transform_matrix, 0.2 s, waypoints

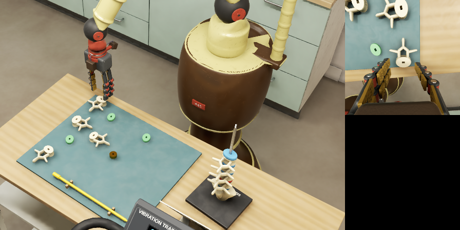R 444 -295 84, 0 1 -100, -3 -100 -1, 58. Base. Camera 1500 678 1417, -60 -37 -72, -57 82 5
matrix: 1.000 -0.027 -0.005 0.444 -0.027 -1.000 0.013 -0.295 -0.005 -0.013 -1.000 0.084; gripper: 0.058
base: 0.000 0.000 0.000

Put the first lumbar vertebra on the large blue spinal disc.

matrix: 0.998 -0.058 -0.010 0.443 -0.058 -0.998 0.002 -0.298 -0.010 -0.002 -1.000 0.074
base: 0.001 0.000 0.000
